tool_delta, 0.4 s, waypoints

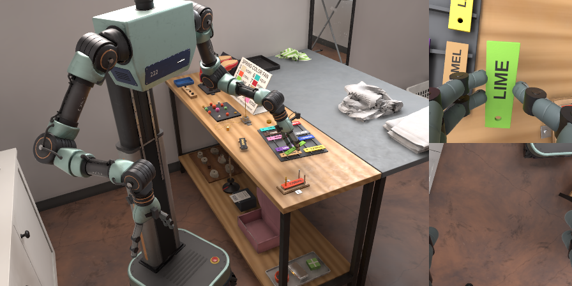R -249 830 845, 0 100 0, 61 0 80, 126, tips 0 -75 146, 12 74 147, -12 74 147. L 290 890 1413, 40 91 -10, 30 -23 -93, 25, tips 0 21 145, 12 -21 146, -12 -21 146. Base. Camera 976, -4 51 86, 100 7 0

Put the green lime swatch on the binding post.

R500500500t500500500i500500500m500500500 L418638499516469493486t500486494i500512496m500511496 B500500500
